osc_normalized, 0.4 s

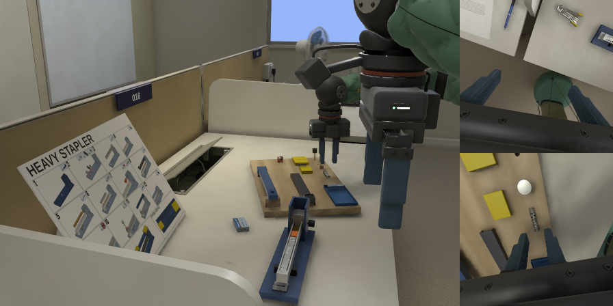R 594 -458 81, -3 1 -100, -98 -20 2, 26. L 588 370 310, 0 0 -100, 0 -100 0, 110. Camera 678 847 500, 16 -94 -30, -99 -16 0

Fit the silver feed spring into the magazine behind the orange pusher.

[0.000, 0.002, -0.087, 0.000, 0.000, 0.000, 0.52, -0.001, 0.003, 0.000, 0.000, 0.000, 0.000, -1.00]
